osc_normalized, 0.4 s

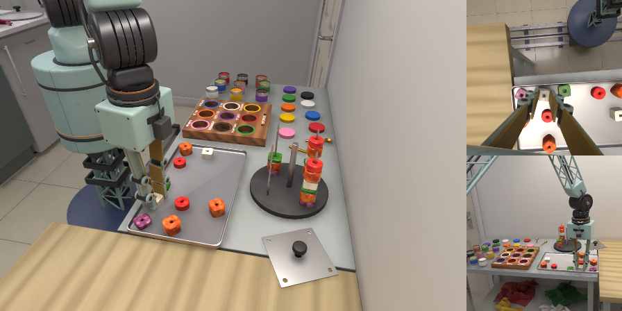R 509 -528 894, 0 0 -100, 22 98 0, 28. Camera 768 -981 1365, -14 79 -59, 98 18 1

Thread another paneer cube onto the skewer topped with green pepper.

[0.035, 0.020, 0.200, 0.000, 0.000, 0.007, 0.71]
